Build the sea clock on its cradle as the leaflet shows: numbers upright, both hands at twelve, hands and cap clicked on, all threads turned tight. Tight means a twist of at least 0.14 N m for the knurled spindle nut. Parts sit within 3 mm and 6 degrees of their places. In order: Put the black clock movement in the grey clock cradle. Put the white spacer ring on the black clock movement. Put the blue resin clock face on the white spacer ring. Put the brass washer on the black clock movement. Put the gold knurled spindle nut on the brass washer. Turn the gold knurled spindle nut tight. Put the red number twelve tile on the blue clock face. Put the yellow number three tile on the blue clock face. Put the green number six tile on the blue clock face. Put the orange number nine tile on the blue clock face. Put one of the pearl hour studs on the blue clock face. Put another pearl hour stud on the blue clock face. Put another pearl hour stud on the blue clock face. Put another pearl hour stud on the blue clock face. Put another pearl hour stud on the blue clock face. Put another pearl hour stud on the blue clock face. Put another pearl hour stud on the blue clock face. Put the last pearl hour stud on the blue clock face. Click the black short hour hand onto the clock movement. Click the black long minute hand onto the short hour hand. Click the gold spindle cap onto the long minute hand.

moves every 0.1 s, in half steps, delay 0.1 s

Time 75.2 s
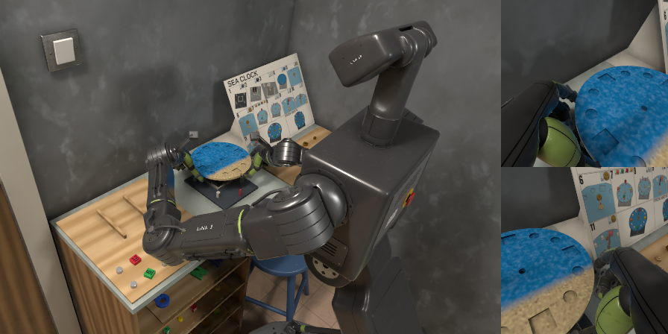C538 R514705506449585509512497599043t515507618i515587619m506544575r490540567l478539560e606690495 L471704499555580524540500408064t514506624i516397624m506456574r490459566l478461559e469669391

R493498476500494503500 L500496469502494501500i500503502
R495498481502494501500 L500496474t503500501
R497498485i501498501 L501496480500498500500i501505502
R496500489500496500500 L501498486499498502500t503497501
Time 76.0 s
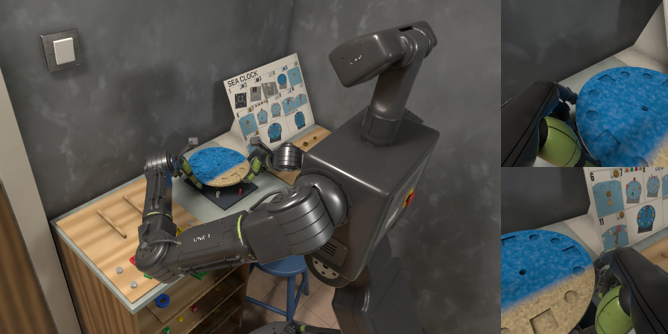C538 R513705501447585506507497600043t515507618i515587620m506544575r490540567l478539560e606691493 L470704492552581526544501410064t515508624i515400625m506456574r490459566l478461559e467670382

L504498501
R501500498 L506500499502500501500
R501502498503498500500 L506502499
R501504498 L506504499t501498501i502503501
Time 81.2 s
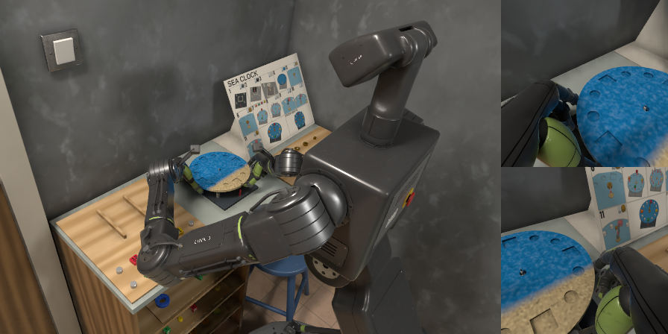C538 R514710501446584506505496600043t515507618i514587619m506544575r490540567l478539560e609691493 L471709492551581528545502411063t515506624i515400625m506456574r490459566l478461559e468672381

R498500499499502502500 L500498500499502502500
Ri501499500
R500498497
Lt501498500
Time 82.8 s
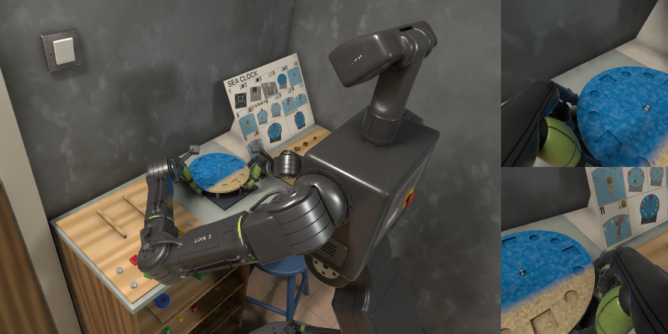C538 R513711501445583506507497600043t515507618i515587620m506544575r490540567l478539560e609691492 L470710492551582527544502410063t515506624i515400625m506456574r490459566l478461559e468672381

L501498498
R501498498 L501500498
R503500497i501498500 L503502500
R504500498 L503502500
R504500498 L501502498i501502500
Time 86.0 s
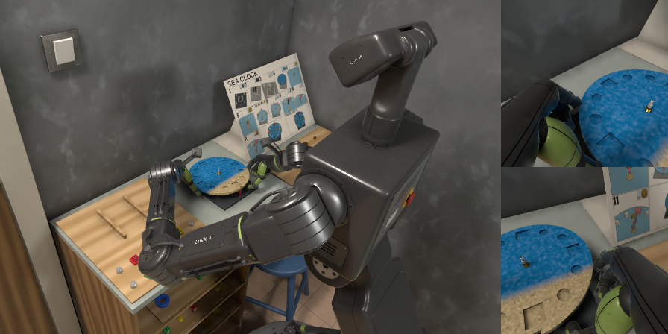C538 R516713501445582484486511599043t515507618i515586619m506544575r490540567l478539560e620683500 L469712492547584528545504411062t515507624i515403626m506456574r490459566l478461559e469673381

R500504497i500500501 Li502496498
L501500498
hold
L501498498
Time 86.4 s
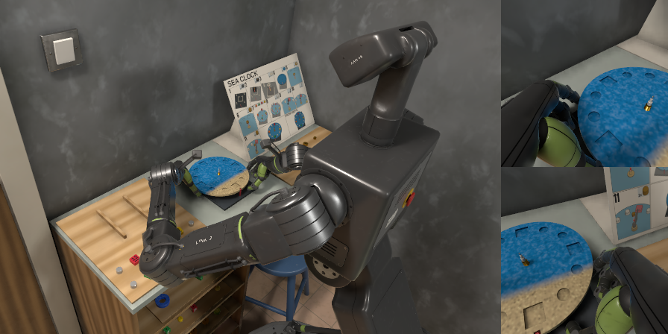C538 R516714500445582484486511599043t515507618i515587619m506544575r490540567l478539560e620683499 L470713492547584527545504411064t515506624i516398624m506456574r490459566l478461559e469673381

Li499500500
R503496500 L500498497i499501501
R517496504 L485498490
R533492507e533476514 L470494483i499502501
R536474506e530468520 L468472482
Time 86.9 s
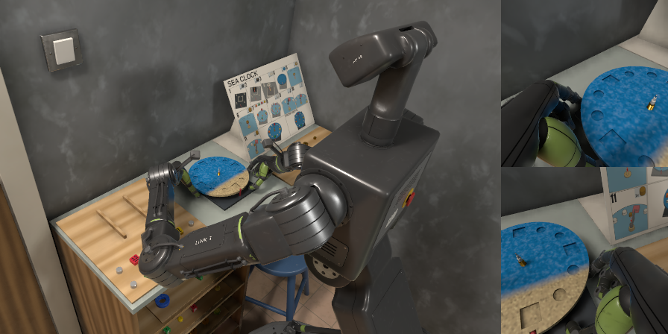C538 R518714501445582484486511598043t515507618i516586619m506544575r490540567l478539560e621683500 L468713491547584527545504411063t516506624i516399625m506456574r490459566l478461559e469673381

R529454506 L476450485t499500500
R520446504i499500500 L482444490i500501500
R513452503 L488454493
R506472499 L494472495
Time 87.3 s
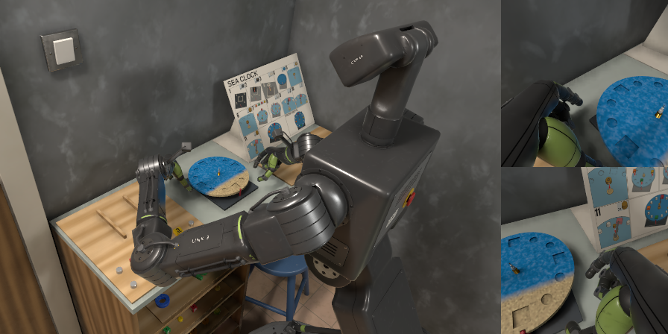C538 R523704502445582484486510598043t515507618i515586619m506544575r490540567l478539560e627676504 L463704489547584528545504411063t515506624i515400625m506456574r490459566l478461559e465669378

L500490497
hold
R501498498
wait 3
L501498498
hold
hold
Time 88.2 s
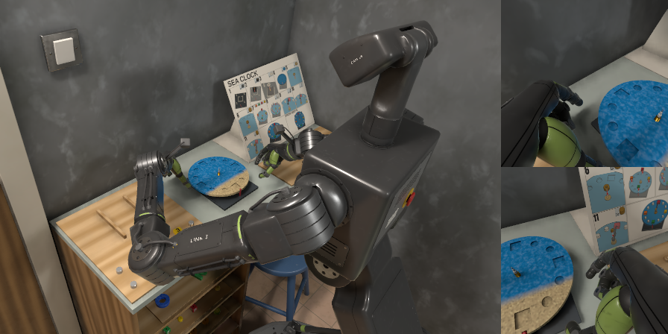C538 R524702503445582484486510598043t515507618i515586619m506544575r490540567l478539560e627675505 L462702488547584528545504411063t515506624i515401625m506456574r490459566l478461559e464668378

R510498513505488497500t501508493i502489488 L495494478496496505500t500488500i500513500
R520498529512476495500t502512488 L490490456494494508500
R529498537514470493500t501511490i501491491 L485486433491492511500t500490500i500511500
R529500537514468493500t501508495i500499498 L482484421489490514500t500491500i500512500
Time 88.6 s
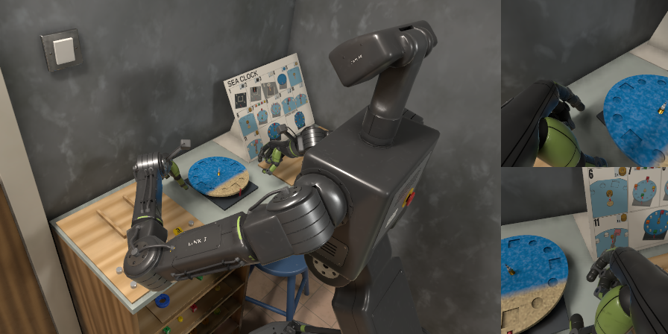C538 R527703507449584482475506597028t516517609i517575609m506544575r490540567l478539560e631670508 L460701482543586526547503412046t515495625i515412625m506456574r490459566l478461559e463667374

R528500538514468493500t499501499i500495499 L479484415489488514500t500489500i500512500
R528498538514468493500t500504499i502490497m500500498r500500498l501500498 L477486414487488513500i500512500
R528498538514468493500t500502500i500497500m500500499r500500499l501500500 L477484414487488513500t500491500i500505500
R528500538515468494500t500501499i500499500 L479484415486488514500t500502500i500501500e494466435
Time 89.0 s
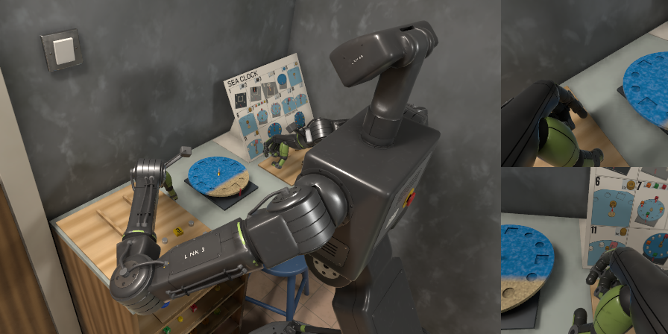C538 R533703515459589479452499588019t516522607i517568606m506544574r490540566l479539559e640653513 L455698464531593522555501417028t515485625i515426625m506456574r490459566l478461559e461663359

R528500538515468494500t501508497i501495498m500500498r500501498l500500499 L480484417486490514500t501493499i501510498m500500499r500500499
R529498537515470491500t501501500i500502501m500500501r500500501l500500501 L479484415487490515500t500496500i500502500m499500500r500500501
R529498537515470491500r500500501l500500501 L479486415489488514500
R529500537514468493500i499505502l500500501 L479484415487488513500t500492498i500505499r500501500
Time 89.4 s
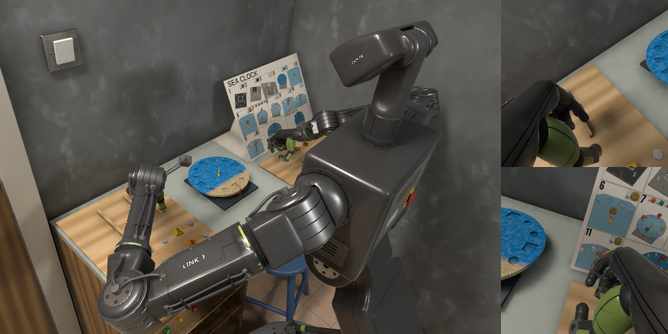C538 R540704524469593481433493574014t517526606i518567607m506544573r490540565l479539559e644638515 L450695445519597515562500422020t515479625i516431625m506456574r490459566l478461559e461656344

R528500538514468493500 L479484415486488514500t500499500i500499500r500501500
R528500538514468493500 L479486418486488514500m501500500
R529500537515468491500 L479486421487490513500i499496501
R528498538516468493500 L481486425488490511500r500499500
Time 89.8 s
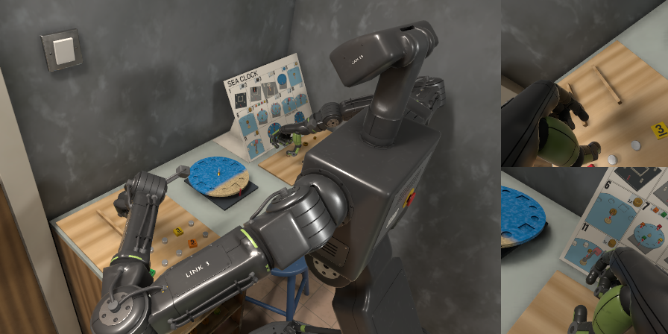C538 R545704532478596483418491557018t517524606i517571608m506544574r490540566l478539560e645630516 L445692429509599508569500427018t515477624i516430625m506456574r490460566l478461559e463648331

R528498538515468494500 L485488436490492510500
R528500536514468493500 L488492451492494509500
R528502536515468491500 L493494474
R528500536515468491500
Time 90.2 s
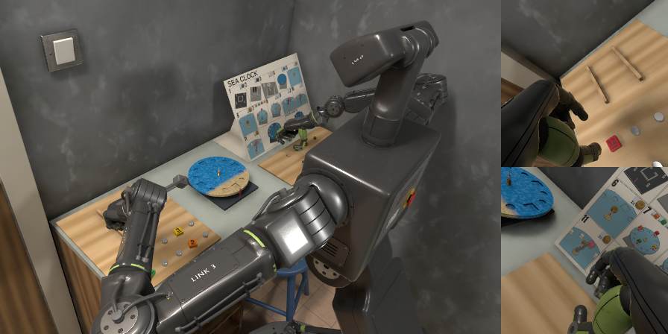C538 R552704540486599490407491536018t517524606i517571608m506544574r490540566l478539560e646627516 L441690416500600501573500432020t515478625i515429626m507456574r490460566l478461559e466641322

R529500537514468493500
R529502537514468493500
R532512539511474496500
R531522541507484498500
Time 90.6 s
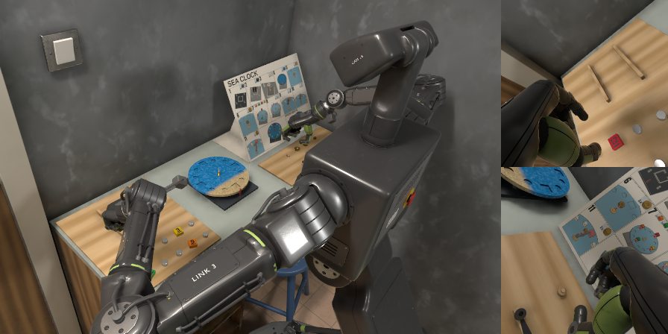C538 R559705550494600498401494509018t517524606i517571608m506544574r490540566l478539560e645629516 L440690415500600500573500432020t515478625i515429626m507456574r490460566l478461559e467640321

R524532527
R513536513
R505524504501500498500
hold
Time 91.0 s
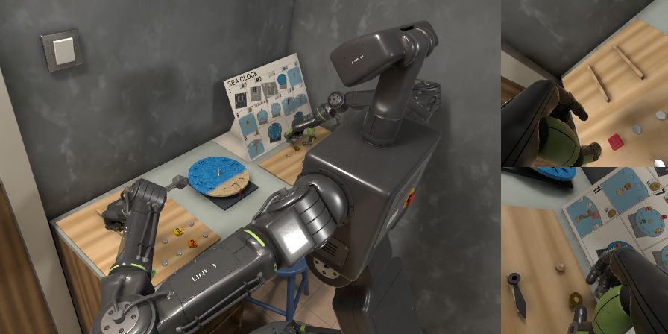C538 R563713556495600499400495505018t517524606i517571608m506544574r490540566l478539560e644634516 L441690415500600500573500432020t515478625i515429626m507456574r490460566l478461559e467640321

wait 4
R500496497
hold
hold
hold
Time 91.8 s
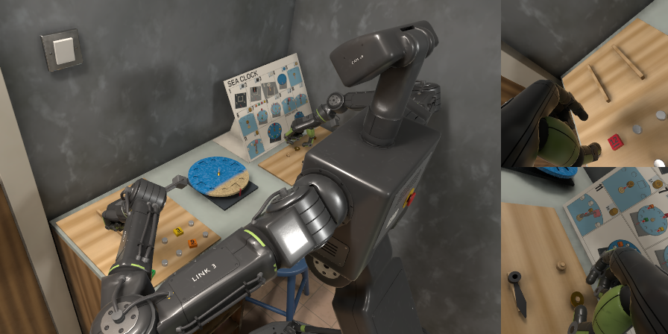C538 R563713556495600500400495505018t517524606i517571608m506544574r490540566l478539560e644634516 L440690415500600500573500432020t515478625i515429626m507456574r490460566l478461559e467640321

hold
Re503508497
Re506518492
Re509524489
Re507528488
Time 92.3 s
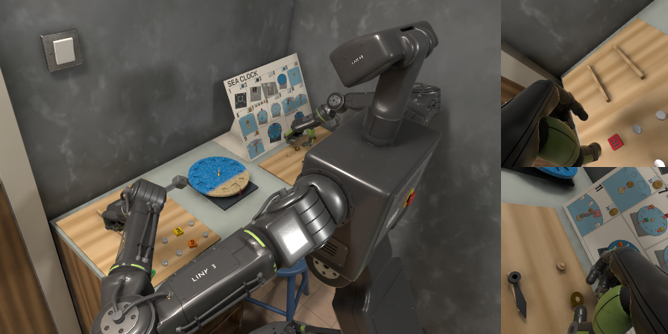C538 R563713556495600500400495504018t517524606i517571608m506544574r490540566l478539560e644636516 L440690415500600500573500432020t515478625i515429626m507456574r490460566l478461559e467640321

Re506536487
Re507542482
Re505552478
Re499560476
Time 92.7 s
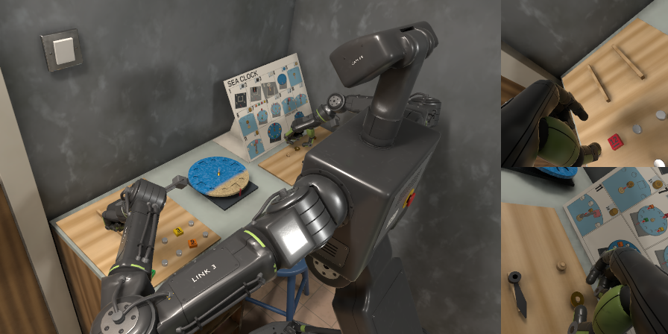C538 R563713556495600500400495504018t517524606i517571608m506544574r490540566l478539560e645644513 L441690415500600500573500432020t515478625i515429626m507456574r490460566l478461559e467640321

R501498498e494568472
Re487570471
Re480570471
Re473570470
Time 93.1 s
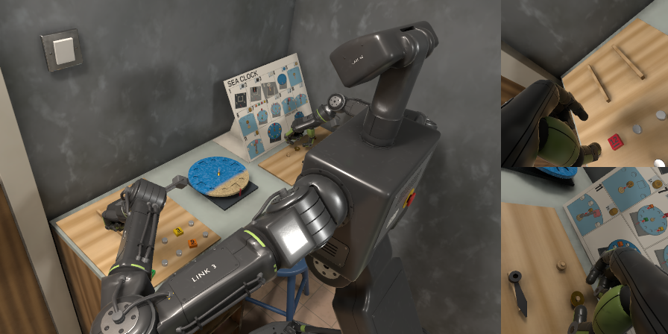C538 R563713556495600500400495504018t517524606i517571608m506544574r490540566l478539560e644658507 L441690415500600500573500432020t515478625i515429626m507456574r490460566l478461559e467640321

Re467570471
Re459566471
Re453562472
Re464542481
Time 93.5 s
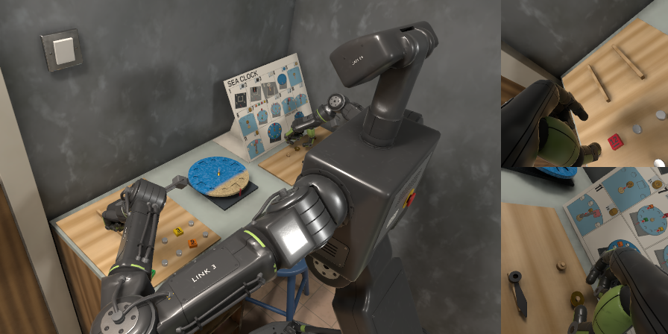C538 R563713556495600500400495504018t517524606i517571608m506544574r490540566l478539560e637673500 L441690415500600500573500432020t515478625i515429626m507456574r490460566l478461559e467640321

hold
hold
hold
R503506500
R503514500
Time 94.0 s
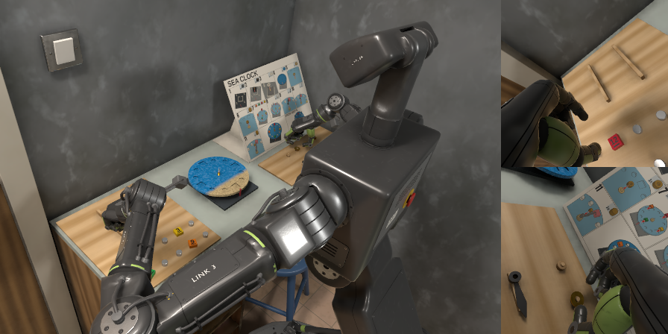C538 R563713556495600500400495504018t517524606i517571608m506544574r490540566l478539560e632679498 L440690415500600500573500432020t515478625i515429626m507456574r490460566l478461559e467640321

R501518498
R500514500
R500508500
hold
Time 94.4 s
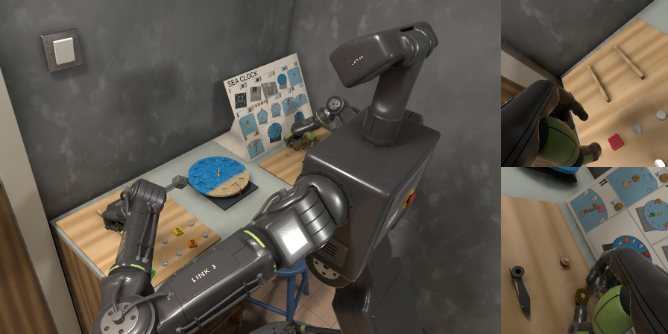C538 R563716556495600500400495504018t517524606i517571608m506544574r490540566l478539560e632679498 L440690415500600500573500432020t515478625i515429626m507456574r490460566l478461559e467640321

hold
hold
Rt500505500i500495500
hold
Ri501495500
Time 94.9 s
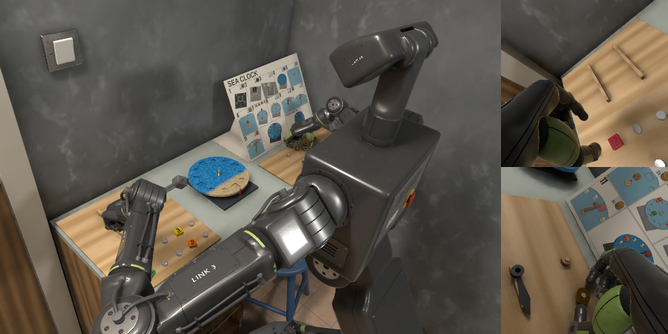C538 R563717556495600500400495504015t517526607i517568608m506544574r490540566l478539560e632679497 L440690415500600500573500432020t515478625i515429626m507456574r490460566l478461559e467640321

Ri501495500
Rt500501500i501495500
Rt500501500i500495500
Rt500503500i500495500
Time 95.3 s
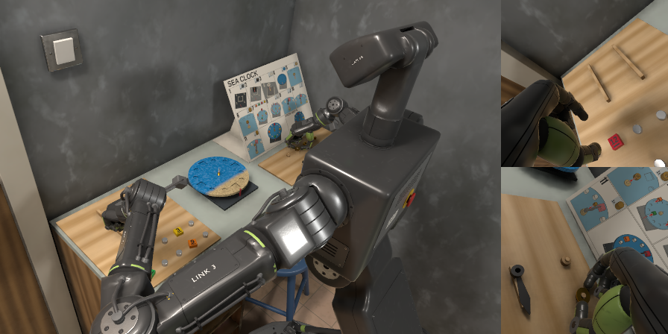C538 R563717556495600500400495504009t517529607i518562608m506544574r490540566l478539560e632679497 L440690415500600500573500432020t515478625i515429626m507456574r490460566l478461559e467640321

Rt500499499i500499499
Rt500502498i500497498m500500499r500500499l500500498
Rt501503498i501497497m500500497r500500497l501500497
R501494498i501496498
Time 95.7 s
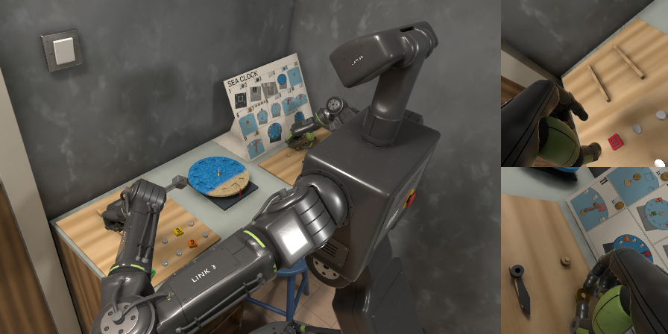C538 R563717556495600500400495504007t517530606i518561608m506544574r490540566l478539559e632679497 L440690415500600500573500432020t515478625i515429626m507456574r490460566l478461559e467640321

R501486498m500500497r500500497l501501497
R501474498t500502499m500500497r500500497
R501462498m500500497l500500498
R497452495m500500497r500500497l500500498
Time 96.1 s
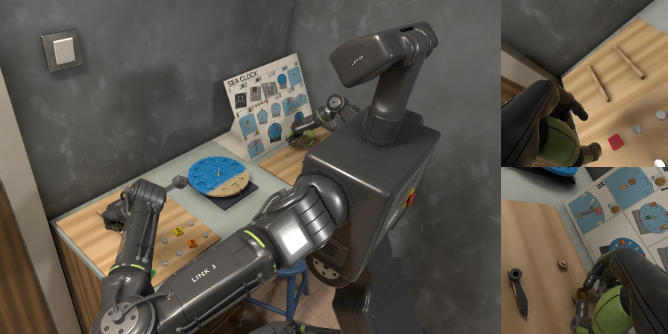C538 R563713556495600500400495504007t518531606i518561608m506544570r490540562l479540556e632679498 L440690415500600500573500432020t515478625i515429626m507456574r490460566l478461559e467640321

R485442487
R466448472501500498500m500500497r500501498l500501498
R443468453
R426482442
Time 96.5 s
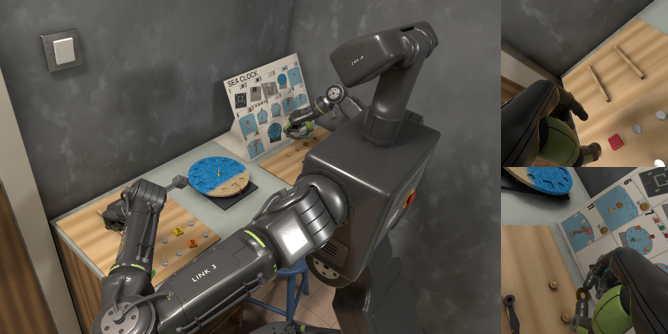C538 R558703552496600501400496504007t518531606i518561608m506544566r490540559l478540553e632676501 L441690415500600500573500432020t515478625i515429626m507456574r490460566l478461559e467640321

R420488440498500499500m500501499r500501499l500501499e459520503
R419492438e452522502
R420492437e450520501
R421492435500500500500e446518500
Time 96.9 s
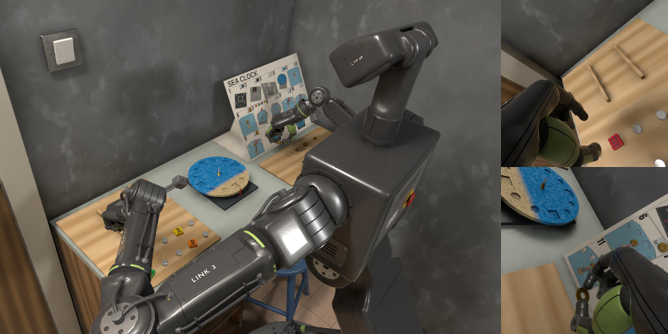C538 R540701539497600500400497504007t518531606i518561608m506545565r490541558l478541552e624680501 L440690415500600500573500432020t515478625i515429626m507456574r490460566l478461559e467640321

R420492437501500498500e440518500
R420492437e435518501
R421492438e430516497
R421492438498500499500e427514492
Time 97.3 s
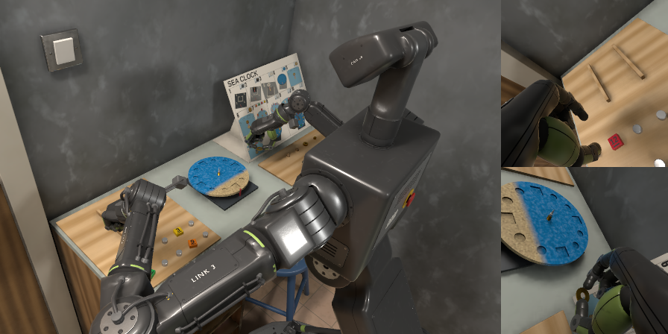C538 R522700525498600501400498505007t518531606i518561608m506545565r490542558l478541552e612684502 L440690415500600500573500432020t515478625i515429626m507456574r490460566l478461559e467640321

R421492438e424512489
R421494438
R421492438500500500500
R429494442
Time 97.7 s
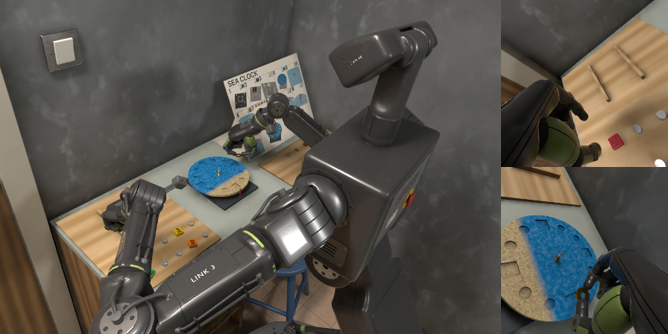C538 R504699512499600500400499505007t518531606i518561608m506545565r490542558l478541552e595686500 L440690415500600500573500432020t515478625i515429626m507456574r490460566l478461559e467640321

R440502451
R457512464500498500500
R475522480
R492520491
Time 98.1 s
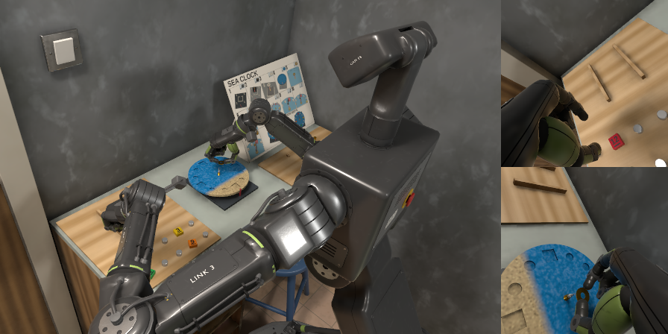C538 R492700503500600500400500504007t518531606i518561608m506545565r490542558l478541552e582687496 L440690414500600500573500432020t515478625i515429626m507456574r490460566l478461559e467640321

R501510498
hold
L503498500
hold
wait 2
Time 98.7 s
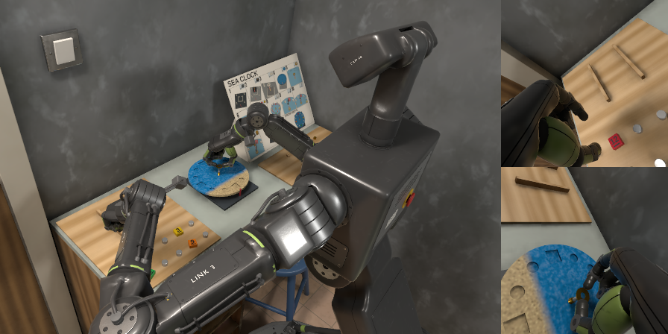C538 R491703502500600500400500504007t518531606i518561608m506545565r490542558l478541552e582688495 L440690414500600500573500432020t515478625i515429626m507456574r490460566l478461559e467640321

R504498501
hold
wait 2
R502502501506502505500
R503506500511502509500
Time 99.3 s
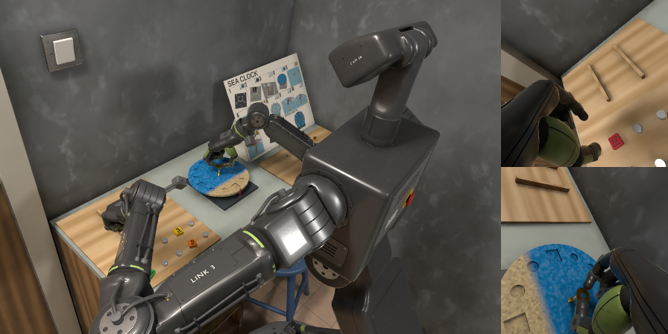C538 R492703502500600500400500504007t518531606i518561608m506545565r490542558l478541552e582688495 L440690414500600500573500432020t515478625i515429626m507456574r490460566l478461559e467640321

R504512498509500508500
R506518499
R504522501503500503500
R502524501
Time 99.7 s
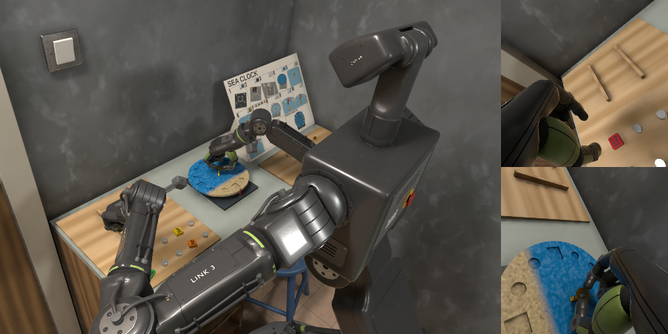C538 R492706502496600506400495504007t518531606i518561608m506545565r490542558l478541552e586690493 L440690414500600500573500432020t515478625i515429626m507456574r490460566l478461559e467640321

R502522501
R502516501
R503510500
hold
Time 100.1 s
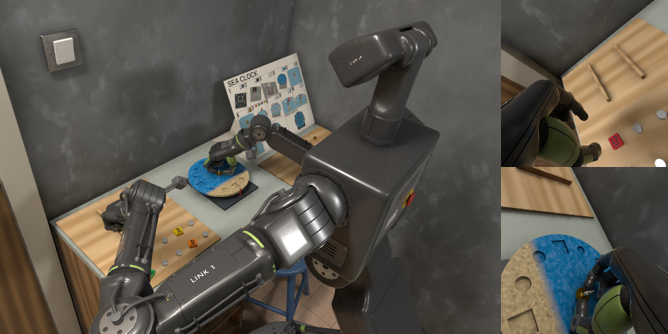C538 R492711502495600507400495504007t518531606i518561608m506545565r490542558l478541552e588691492 L440690414500600500573500432020t515478625i515429626m507456574r490460566l478461559e467640321

hold
Rt499502498r500501499
Rt499501499i500496499
Ri500499500r499500500
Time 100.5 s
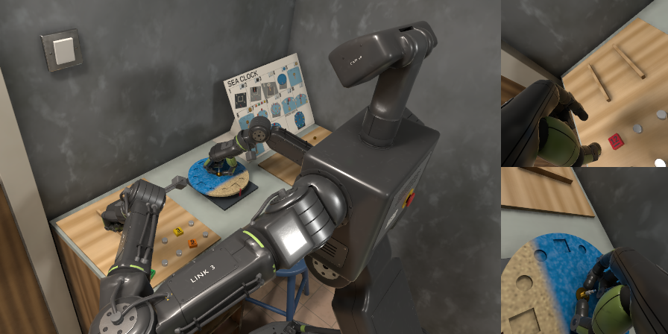C538 R492711502495600507400495504007t518531606i518561608m506545565r490542558l478541552e588691492 L440690414500600500573500432020t515478625i515429626m507456574r490460566l478461559e467640321

Rt500499500i500501500r500499501
Rt500496500i500503499
Rt500494500i500506499
Rt500493502i499508500m500499504r500500502l500499501
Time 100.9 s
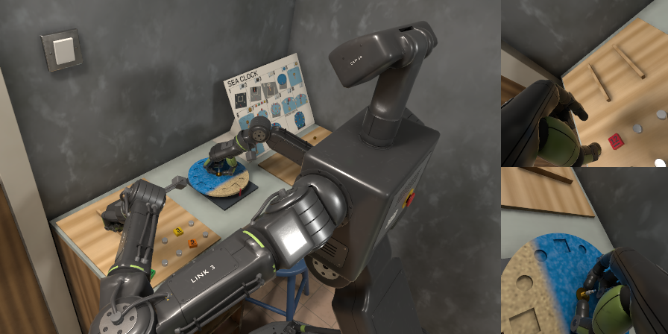C538 R492711502495600507400495504009t517530606i518563608m506545565r490541558l478541552e588691492 L440690414500600500573500432020t515478625i515429626m507456574r490460566l478461559e467640321

Rt500495500i499506500m500499507l501497503
Rm500499507r500499506l501498504
R503494500m500500505l501498503
R503478500r500499505l500501504
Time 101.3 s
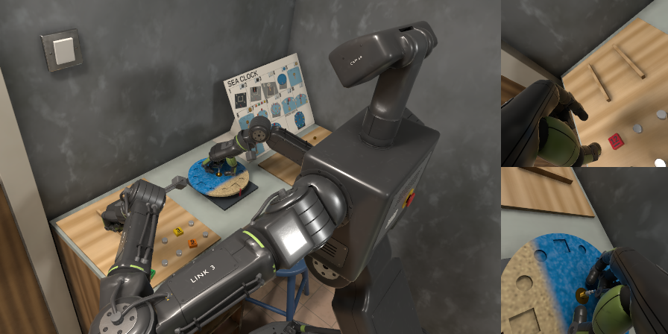C538 R492711502495600507400495504019t517523606i517570608m506543571r490541561l479539555e588691492 L440690414500600500573500432020t515478625i515429626m507456574r490460566l478461559e467640321

R503458503m500500502l500501503
R512446510l500500503
R525444520
R549464538498502499500
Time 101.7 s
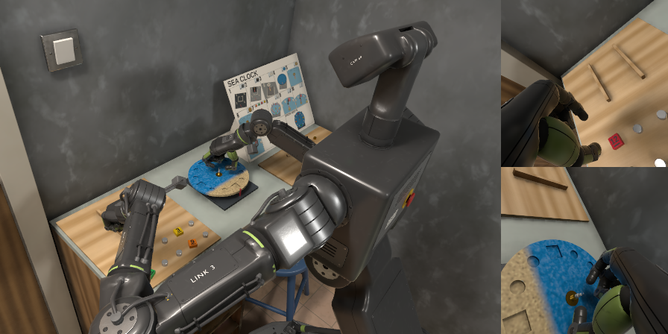C538 R492704503495600507400494504019t517523606i517570608m506543574r490540566l479539559e586689494 L440690414500600500573500432020t515478625i515429626m507456574r490460566l478461559e467640321

R571488556497506497500
R581502562497506497500e568496515
R583506566497506497500e572494510
R583508566498506499500e574490511
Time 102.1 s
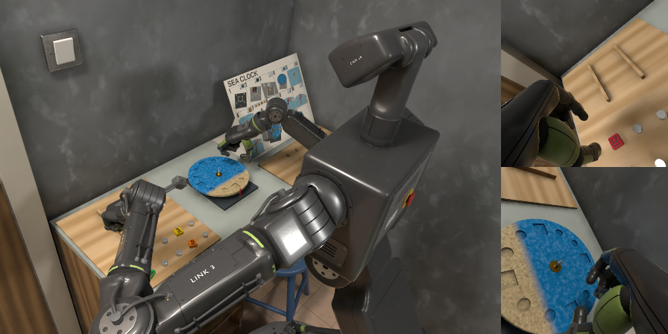C538 R503699512496600506400496507019t517523606i517570608m506543574r490540566l479539560e597687499 L440690414500600500573500432020t515478625i515429626m507456574r490460566l478461559e467640321

R583508566498506499500e574486511
R583508566497506497500e570482509
R583508566497506497500e566480505
R583510566498506499500
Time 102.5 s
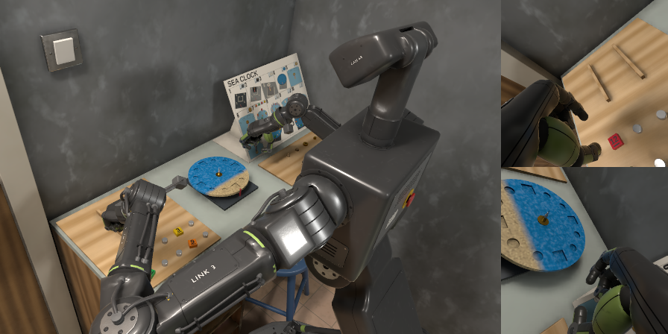C538 R524701528497600504401497512019t517523606i517570608m506543574r490540566l479539560e613684501 L440690414500600500573500432020t515478625i515429626m507456574r490460566l478461559e467640321

R583510566498506499500
R582508564497506497500
R582508564497506497500
R582508564498506499500
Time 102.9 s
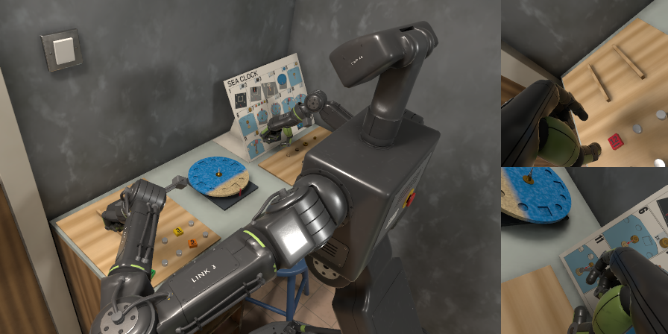C538 R542704542498600502401498517019t517523606i517570608m506543574r490540566l479539560e626679501 L440690415500600500573500432020t515478625i515429626m507456574r490460566l478461559e467640321

R583506563498506499500e533484498
R583506563500506497500e526484500
R581510562500504497500e520482504
R574518555
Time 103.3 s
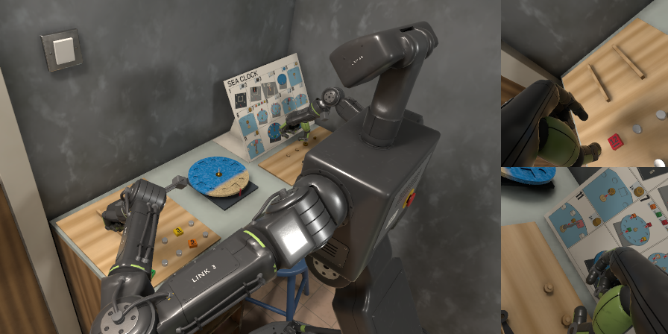C538 R560706556499600501402499521019t517523606i517570608m506543574r490540566l479539560e634675501 L440690415500600500573500432020t515478625i515429626m507456574r490460566l478461559e467640321

R558526545498502499500
R537534528
R517536511
R504524501
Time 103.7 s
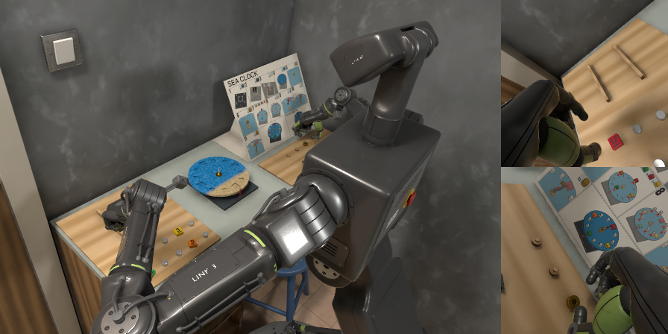C538 R572711566500600499403500522019t517523606i517570608m506543574r490540566l479539560e636673501 L441690415500600500573500432020t515478625i515429626m507456574r490460566l478461559e467640321

hold
hold
hold
hold
hold
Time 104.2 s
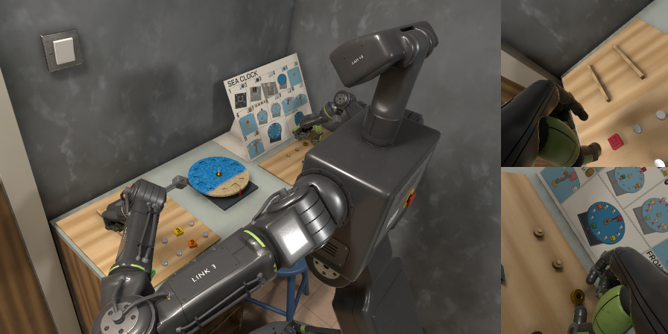C538 R573714566500600500403500522019t517523606i517570608m506543574r490540566l479539560e635674501 L441690415500600500573500432020t515478625i515429626m507456574r490460566l478461559e467640321

R500498497
hold
R500498497
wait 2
R500508497
R500518497502498501500
R501520498
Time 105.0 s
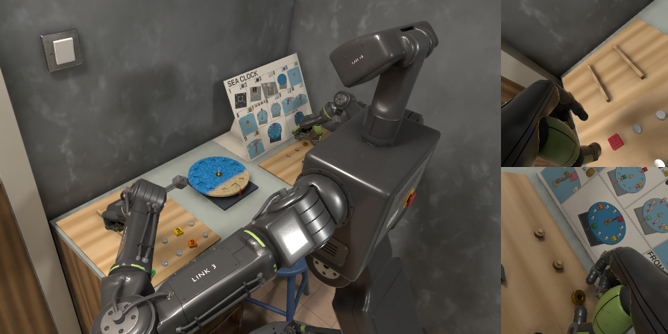C538 R573715566500600500403500522019t517523606i517570608m506543574r490540566l479539560e635675500 L441690415500600500573500432020t515478625i515429626m507456574r490460566l478461559e467640321

R501516498
hold
hold
R501504498t500501501
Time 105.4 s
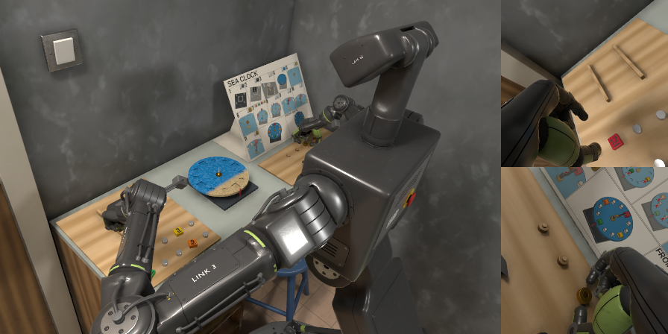C538 R572718566499600501402499522019t517523606i517570607m506543574r490540566l479539560e634676500 L441690415500600500573500432020t515478625i515429626m507456574r490460566l478461559e467640321

hold
Rt500505501i500496501
Rt500505500
Ri500495500
Ri500495500
Rt500502500
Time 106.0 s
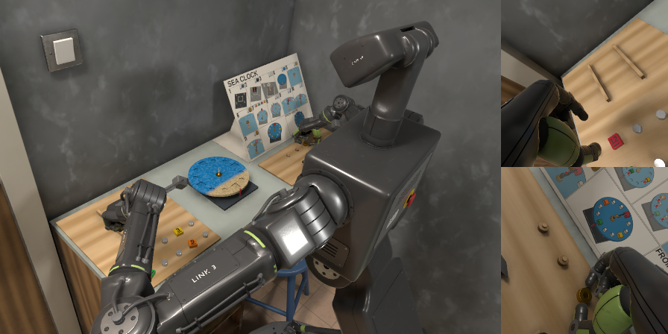C538 R572718566500600501402499522013t517527606i517566607m506543574r490540566l479539560e634676500 L441690414500600500573500432020t515478625i515429626m507456574r490460566l478461559e467640321

Ri500496501
Rt500503501i500496501
Rt500504501i500496501
Rt500503500i500496500
